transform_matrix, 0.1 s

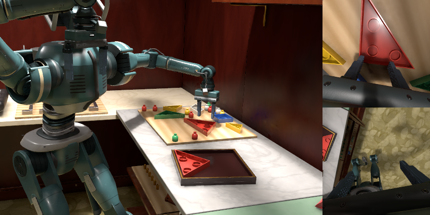R 355 -217 400, 0 0 -100, 0 -100 0, 110. L 252 626 71, 1 -1 -100, -98 -19 -1, 58. Base. Camera 1165 -928 600, -59 77 -27, 79 61 3
right matrix: 1.000 0.001 0.001 0.355 0.001 -1.000 0.000 -0.217 0.001 0.000 -1.000 0.400; gripper: 0.110
left matrix: 0.192 -0.981 0.012 0.252 -0.981 -0.192 -0.010 0.626 0.012 -0.010 -1.000 0.071; gripper: 0.058
base: 0.000 0.000 0.000

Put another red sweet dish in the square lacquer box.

right matrix: 1.000 0.000 0.000 0.355 0.000 -1.000 0.000 -0.217 0.000 0.000 -1.000 0.399
left matrix: 0.226 -0.974 0.018 0.247 -0.974 -0.226 -0.002 0.637 0.006 -0.017 -1.000 0.065
